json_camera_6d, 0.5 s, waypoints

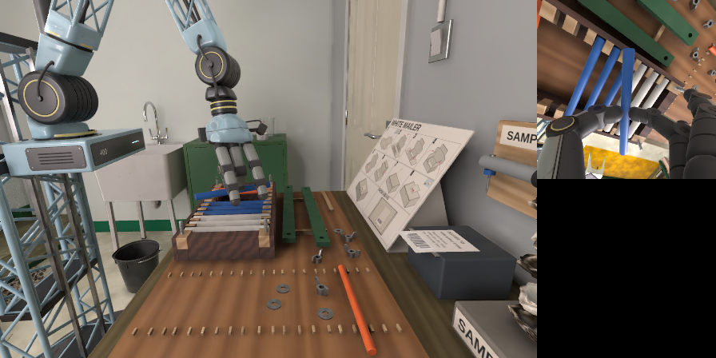R -80 27 660, 11 99 12, 40 6 -91, 8, tips 0 -18 158, 30 100 173, 0 13 160, -30 101 174. Camera 322, -5 -96 -27
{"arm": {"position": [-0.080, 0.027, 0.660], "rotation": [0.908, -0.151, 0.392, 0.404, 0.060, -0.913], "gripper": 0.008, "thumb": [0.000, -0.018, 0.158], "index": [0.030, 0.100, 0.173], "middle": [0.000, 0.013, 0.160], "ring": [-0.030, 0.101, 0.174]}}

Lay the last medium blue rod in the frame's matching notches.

{"arm": {"position": [-0.084, 0.029, 0.764], "rotation": [0.999, -0.050, 0.008, 0.013, 0.097, -0.995], "gripper": 0.000, "thumb": [0.000, -0.016, 0.157], "index": [0.030, 0.100, 0.173], "middle": [0.000, 0.009, 0.158], "ring": [-0.030, 0.101, 0.174]}}
